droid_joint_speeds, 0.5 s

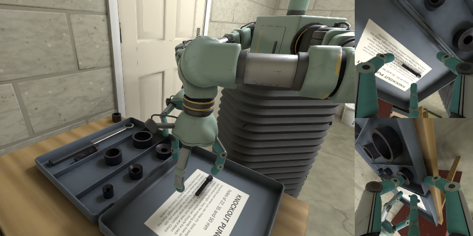R joints 76 -4 -90 89 -148 66 83, 489 255 803, 33 58 -74, -94 11 -33, 49, tips 0 -32 146, 28 18 146, -27 16 146. L joints 89 65 -93 96 -124 104 -65, 479 419 813, 0 0 -100, 44 -90 0, 98, tips 0 61 147, 47 -27 147, -48 -27 147. Torso joints 248. Camera 573 751 1116, -15 -88 -45, -99 14 5

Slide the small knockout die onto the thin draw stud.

[0.00, -0.12, 0.05, -0.38, 0.22, -0.14, -0.26, 0.67, 0.000, 0.000, 0.000, -0.002, -0.003, 0.000, 0.000, 0.000, 0.000, 0.03, -0.04, -0.07, -0.15, 0.06, -0.05, -0.62, 0.59, 0.000, -0.024, -0.002, -0.033, 0.018, -0.029, 0.035, 0.020, -0.029, 0.000]
